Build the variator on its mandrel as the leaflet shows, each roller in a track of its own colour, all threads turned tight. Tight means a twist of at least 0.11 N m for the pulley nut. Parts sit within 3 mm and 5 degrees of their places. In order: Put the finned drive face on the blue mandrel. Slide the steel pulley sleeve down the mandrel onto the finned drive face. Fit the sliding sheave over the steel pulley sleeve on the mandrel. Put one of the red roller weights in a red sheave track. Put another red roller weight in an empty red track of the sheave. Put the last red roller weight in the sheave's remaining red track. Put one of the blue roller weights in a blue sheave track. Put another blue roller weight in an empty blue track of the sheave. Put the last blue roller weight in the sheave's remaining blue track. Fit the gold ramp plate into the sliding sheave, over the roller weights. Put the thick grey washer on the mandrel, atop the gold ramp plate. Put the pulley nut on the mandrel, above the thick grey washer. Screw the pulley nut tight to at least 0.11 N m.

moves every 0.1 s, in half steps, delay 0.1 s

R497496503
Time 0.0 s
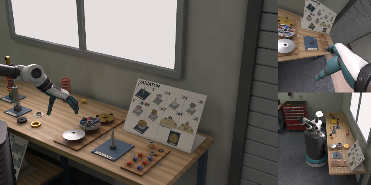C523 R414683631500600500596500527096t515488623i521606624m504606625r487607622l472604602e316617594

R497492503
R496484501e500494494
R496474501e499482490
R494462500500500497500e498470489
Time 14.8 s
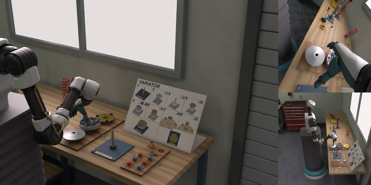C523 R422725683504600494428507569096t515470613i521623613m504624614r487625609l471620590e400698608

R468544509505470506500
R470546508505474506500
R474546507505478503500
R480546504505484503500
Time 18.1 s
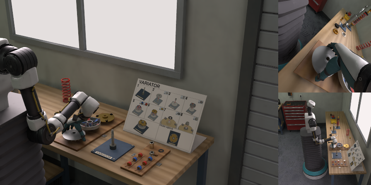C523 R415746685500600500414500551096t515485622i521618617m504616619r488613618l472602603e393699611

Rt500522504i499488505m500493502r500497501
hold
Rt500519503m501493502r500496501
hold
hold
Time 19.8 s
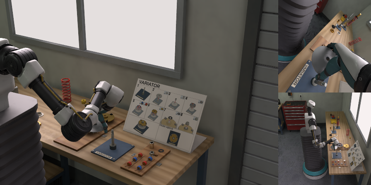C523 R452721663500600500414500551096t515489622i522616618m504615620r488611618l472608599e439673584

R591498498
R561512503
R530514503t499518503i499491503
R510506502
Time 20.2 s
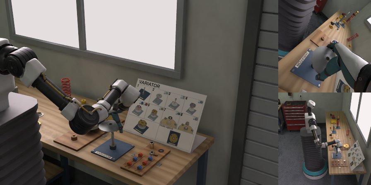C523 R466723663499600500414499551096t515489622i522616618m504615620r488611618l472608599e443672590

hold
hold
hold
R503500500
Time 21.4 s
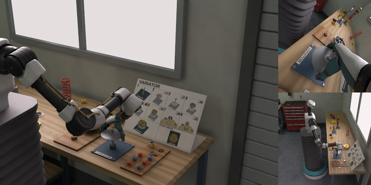C523 R467737663499600500414499550096t515490622i521616617m504615620r487612619l472608599e437678597

R500546500
R500534500
R499524498
R500510500
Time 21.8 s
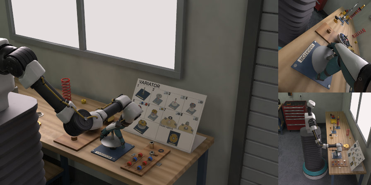C523 R467744664500600500414500550096t516490622i521616617m504615620r487611619l472608599e435681600

R500506497
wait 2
R500506497t499509502i499496502m500497501r500498501
Rt500501500i500500501m500500501r500500501
Rt500498499i500502499m500502499r500502499l500502498
Rt498496498i500504496m500504496r500503497l500504497
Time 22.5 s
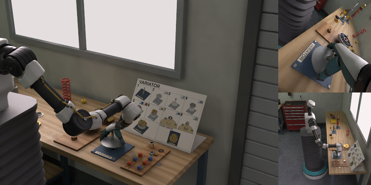C523 R467745664501600500414500550096t516488622i521618617m504616621r487612619l472608599e435681600

Rt504489495i500507494m500506495r500513491l500509493
R500506497t499486493m500507494r500510493l499509492
Rt500489494i500502499m500504497
R500502497t495494496i500498502m500501499
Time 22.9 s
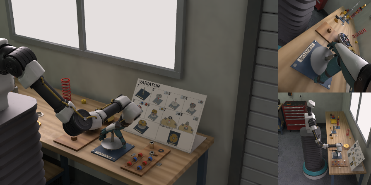C523 R467745664501600500414500550096t517476616i522624612m504623615r487622612l471617592e435681600

R500482497t499497498m500499501
R500458497
R499432498
R496418501
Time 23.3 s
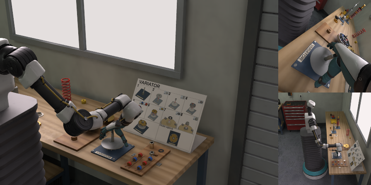C523 R468740663500600500414500551096t515472614i521622614m504622615r487623611l471619590e437678597

R497414500
R503420500
R520440501
R534462502
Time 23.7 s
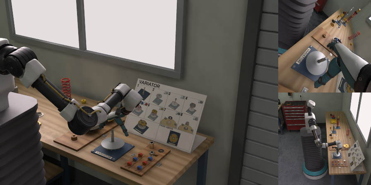C523 R468724663500600500414500550096t515472614i521621614m504622615r487623611l471619590e443672592

R528480502
hold
hold
hold
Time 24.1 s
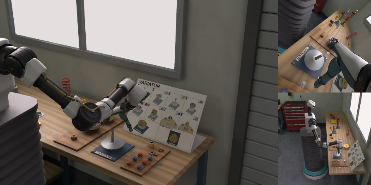C523 R473721664499600500414500551096t515472614i521621614m504622615r487623611l471619590e445671594

hold
hold
Rl501499501
Rt500503503i500496504m501498502r500491503l501498502
Rt501508506i501490507m501493506r500459505l501483512
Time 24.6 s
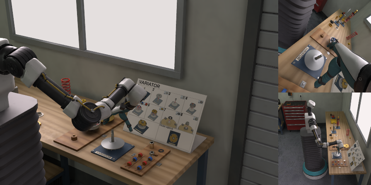C523 R473721663500600500414500551096t515472614i521621615m504622615r487621612l471618591e444671594

Rt500513508i502489508m502488508r502425481l505442511
Rt500513507i502488507m502486508r503430457l507424484
Rt501509504r504460452l506441457
Rt500504501l504475460
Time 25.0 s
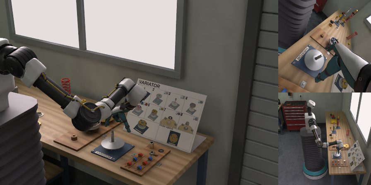C523 R473721663500600500414500551096t515486623i524608624m506608624r490541577l478541582e444671594

Rt500501501l501498481
Rl501500497
R508492501500502500500t500517501i500488501m500488500r500500499l501500497
R525482502500508500500t500514502r500500499
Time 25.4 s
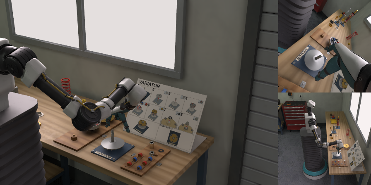C523 R473721663500600500414500551096t515490623i524603625m506604625r490540567l479539562e445670594

R549480502500520500500t500514501i500487500m500488500
R571492502500538500500i500489500m500488500
R579506500499552498500t500514500i500488500m500488500
R574512502500558497500t500510499i500487500m500488500
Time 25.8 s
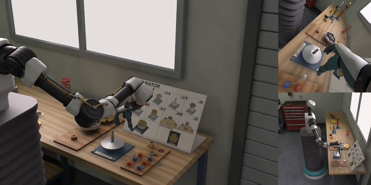C523 R486720664499600499427500569065t515507627i523586625m506587625r490540566l479539560e448667596

R565516501500558497500t500499498i500490500m500489500
R562518501502560499500t500506499i500495500m500495500
R559522501502558499500t500502499i500497500m500496500
R558524500502560499500t500499500i500499500m500499500
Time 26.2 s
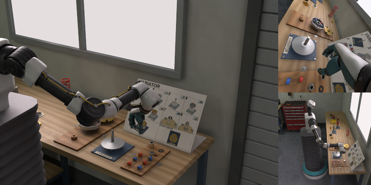C523 R499724664499600500460500591048t515514624i523577625m506578625r490540566l479539560e449666596

R558530502499560498500t500506499i500494499m500494499r500500499l500501498
R559538501499558498500t500504500i500499500m500499500r500501500l500500499
R555544502500552497500t501511499i500496500m500496499r500500499l500500499
R544550501502540499500t500501500i500503500m500502500r500500501l500500501
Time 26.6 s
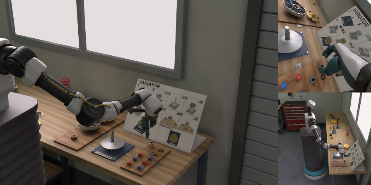C523 R511732664499600500497500600041t515518624i523574625m506574625r490540566l479539559e447668599

R527540503502526499500i500502500
R510524502499512498500m500502501
R500508500499504498500
R497498500
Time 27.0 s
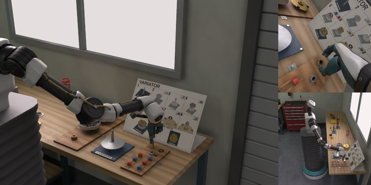C523 R515738665499600500509500600043t515518624i523575625m506576625r490540567l478539560e447669605

hold
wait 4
R496494498
hold
hold
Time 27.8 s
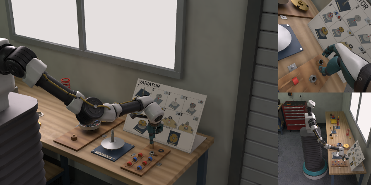C523 R515738664499600500509500600043t515518624i524575625m506576625r490540567l478539560e447669604

hold
R496510501t500505500i500496500m500495500
R496524501
R496530501i500496500m500495500
R496524501t500504500i500496500m500495500
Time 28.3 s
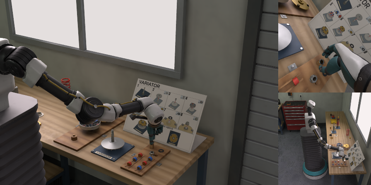C523 R515741665499600500509500600035t515522624i523572625m506571625r490540567l478539560e446670608

R497512500t500503500i500496500m500495500
R496504498t500503500i500496500m500495500
Rt500503500i500496500m500495500
Rt500503500i500496500m500495500
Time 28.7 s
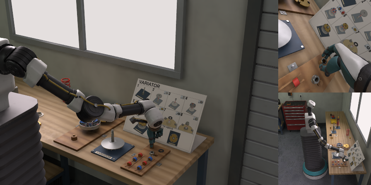C523 R515744665499600500509500600027t515525624i523567625m506566626r490540567l478539560e446670610

Rt500504500i500496500m500494500
Rt500504500i500496500m500494500
Rt500499500i500496500m500499499
Ri500496500m500500499
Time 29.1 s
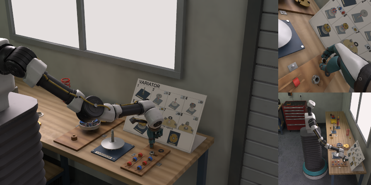C523 R515744665499600500509500600020t515527625i523563625m506561626r490540567l478539560e446670610

Ri500495500
Ri500495500
Rt500504500i500499500m500499500r500500499
Rt500509499i499499499m500497499r500500498l501500498
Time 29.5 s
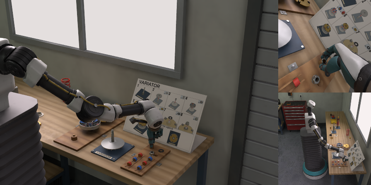C523 R515744665499600500509500600020t515525624i524558626m506561625r490540567l478539560e446670610

Rt500510498i499499499m500496499r500500497
R497490500i499497498m500496498r500500497l501500497
R494470500t501510497i499495498m500495497r500500497
R489448499t501511497i499494498m499493497r500500497l501500497
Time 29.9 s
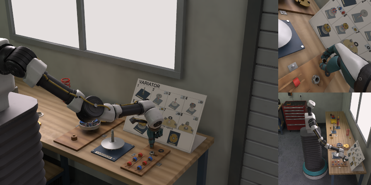C523 R515744665499600500509500600018t515528624i523559625m507561625r490540564l479539557e446670608

R470430499500498497500m499494498r500500497
R451424498500496497500t501511497r500500497l500500498
R431422500500494500500t501514496i499494498m500493497r500500497l500500498
R412422500501490502500t501516495i499493497m500492496l500500498
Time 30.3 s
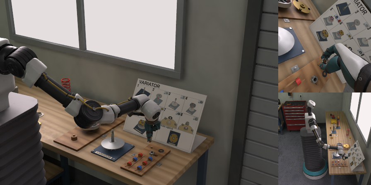C523 R509731664501600500508500600017t516529624i523559625m506561625r490540560l479539555e446668591

R394426503501488502500r500501498l500501498
R384434504500486500500i499493498r500501498l500501498
R376444505498486501500
R375454503500486503500
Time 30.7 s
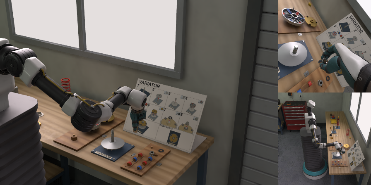C523 R488718665501600500500500600016t516529624i523559625m506561625r490540558l479540552e448655572

R384472504501488502500r500501499l500501499
R408496504501492502500
R440514505501496502500
R470514502t500514496r499502499
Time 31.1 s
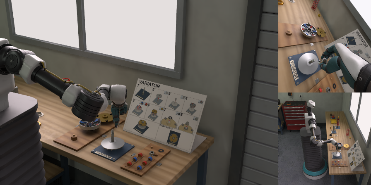C523 R468715665500600500493500600016t516529624i523559625m506561625r490541556l478541551e449648566

R489506502
hold
hold
hold
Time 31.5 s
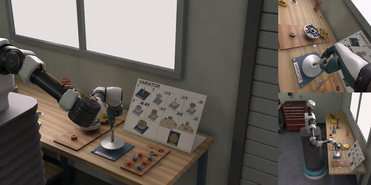C523 R466716665500600500492500600016t515529624i523558625m506561625r490543556l478541551e447650566

hold
hold
R500498503
hold
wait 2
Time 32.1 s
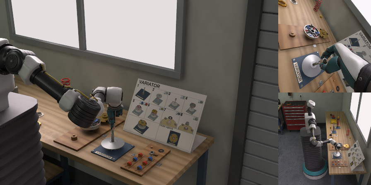C523 R466716665500600500492500600016t515529624i523558625m506561625r490543556l478541551e447651566

R496504501502500499500
R493510501504500499500
R493520501
R496528501
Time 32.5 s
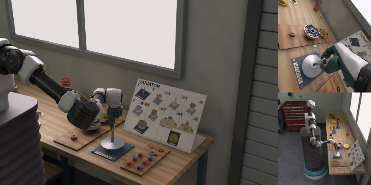C523 R465719665500600502492498600016t515529624i523558625m506561625r490543556l478541551e445653566

R498540501
R498550501
R498554501
R498552501
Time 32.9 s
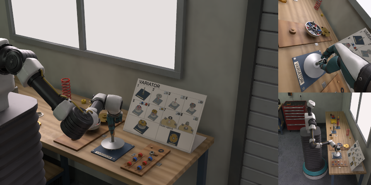C523 R465728665500600502492498600016t515529624i523558625m506561625r490543556l478541551e437667568

R498540501
R496528501
hold
R498502501
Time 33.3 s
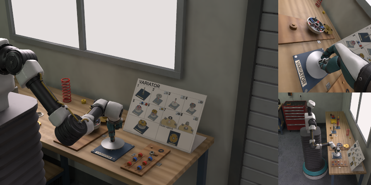C523 R465735665500600502492498600016t515529624i523558625m506561625r490543556l478541551e432673571

hold
hold
R498498501500498500500t500507498i499497499m500495498
Rt500501500i500499500m500499500
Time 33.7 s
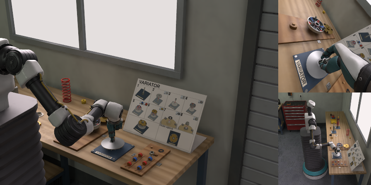C523 R465735665500600502492498600016t515529624i523558625m506561625r490543556l478541551e432673571

Rt500498500i500502500m500502500
Rt500496500i500504500m500505500
Rt500490500i500512500m500512500r500499502l500499501
R498494501t500487500i500518500m500514500r501497503l501497503
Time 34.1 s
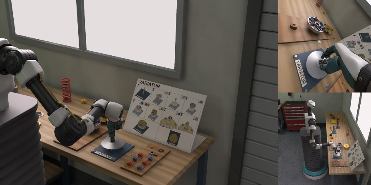C523 R465735665500600502491498600026t515524624i523563625m506567625r490543556l478541551e433673571

R498476501t500493500i500514500m500510500r500498506l501498505
R498456501i500507500r500499504
R498438501500502500500r500500503
R497432503r500501504l500501503
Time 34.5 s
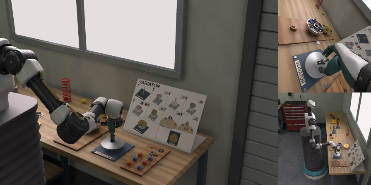C523 R465728665500600503492498600045t515517624i523577625m506576625r490540561l479539556e437666568

R492442507l500500504
R489458512r500500502l500500503
R489478512r500500502
Rr500499501
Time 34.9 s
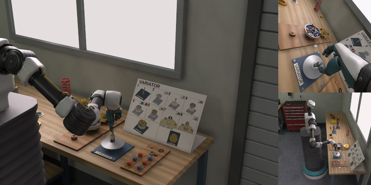C523 R464720667500600502492498600045t515517624i523576625m506576625r490541565l478539559e443659567

hold
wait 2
Rt500494501i500509500m500503500r500500501
Rt499477500i500524497m500516499r499502516l501499507
Rt499462494i499543488m499536493r497524541l499506529
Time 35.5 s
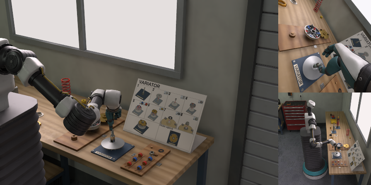C523 R464720667500600503492498600051t515514625i524581625m506578625r490540566l478539559e442659567

Rt500459486i498541484m498544487r496566545l495539545
Rt500470485i497527487m498537484r497581525l490579523
Rt501482487i498514491r500564502l490576499
Rt501492492m500509494r501533490l496549479
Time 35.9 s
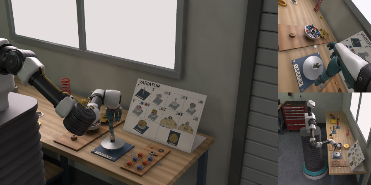C523 R464720667500600502492498600096t514469612i521625610m504625612r486609614l471594605e442659567

Rm500503498r501514492l500517485
R497498505t500502502i500495504m500496504r500501500l503502498
R484502522t500504504l502498502
R467506542500498500500t500504504m500495504r500496504
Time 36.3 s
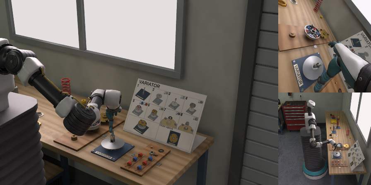C523 R464720667500600502492498600096t515465608i521627610m504628610r487628607l470623586e441662568

R450510565t500503502m500499500
R441512581499496498500t500500501m500499501
R433516591497496500500t500502501i500499501
R430518593497494500500t500507504i500495503m500497502
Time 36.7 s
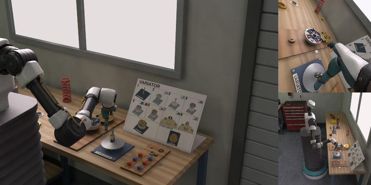C523 R454722680500600502490498600096t515469611i521624612m504625613r487625610l471620589e422687587

R430524593497494500500t500501500i501500500m499500500
R430526593499492498500m500501500
R429532592500494500500i500503498
R433538585500494500500
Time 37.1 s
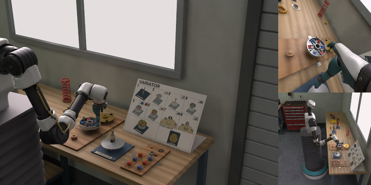C523 R441727698500600501486499599096t515471612i521623613m504625613r487625610l471621588e401697613

R447542567t500499500
R466542546499496498500m500499500
R482530521
R491514508500500500500
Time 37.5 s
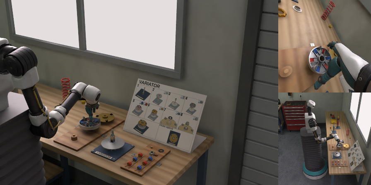C523 R432736710500600499483501599096t515470612i521624612m504625613r487625610l471621588e392697624

R496502501
hold
hold
hold
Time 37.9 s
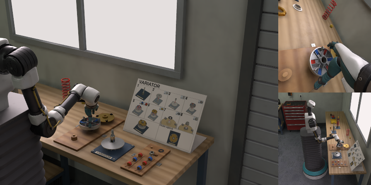C523 R431737711500600500483500599096t515469612i521624612m504624613r487625610l471621588e392697624

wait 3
R497510500t500505503i500496504m500495504r500494504l501498502
R496522501
R494522500i500495504r500495504l501498502
R497512500i500493505m500495504r500496503l500498502
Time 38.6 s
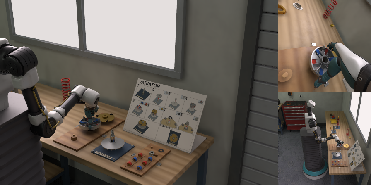C523 R431741711500600500483500599096t515474615i521620616m504620617r487620614l471619590e391697624

Rt500501501i500493505m500495504r500496503l500498502
Rt500501501i500493504m500495503r500495503l500498503
R499498498500498500500t500502502i500498501m500494504r500495503l501498503
Rt500504502m500494503r500495503l501496503
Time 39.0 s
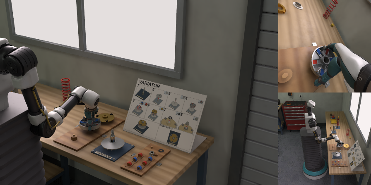C523 R431741711500600500483500599096t515476616i521616619m504614621r487614617l471616593e391697624

R499500498t500504502m500499500r500496503l500495504
Rt500504502i500499500m500500499r500496503l500496504
Rt500504502r500495502l500496504
Rt500503502r500494502l500495504
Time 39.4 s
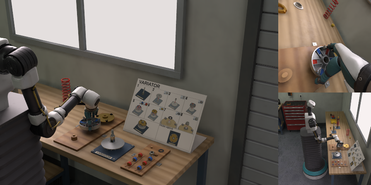C523 R431742711500600500483500598096t515480619i521616618m504615621r487610620l472611598e392697624

Rt500503502r500498500
Rt500504502l500492505
Rt500505503
Rt500503501i500498501r501500500l500501499
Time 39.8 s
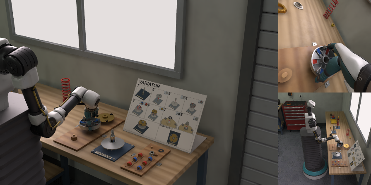C523 R431742711500600500483500598096t515483621i521616618m504614621r487610620l472602604e392697624

Rt500509502i500493503m500496501r501499500
Rt500520504i500488505m500493502r501497501
Rt501525504i499485505m500491502r500495501
Rm500491502
Ri499485505m500491502l499503498
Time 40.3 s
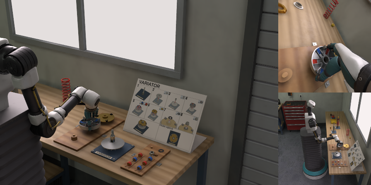C523 R431742711500600500483500598096t515487622i521614619m504613621r487609620l473603603e391697624

Rt500522504i499486505
Rr501496501
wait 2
R500480497
R503464492499502498500
R517450471500504497500
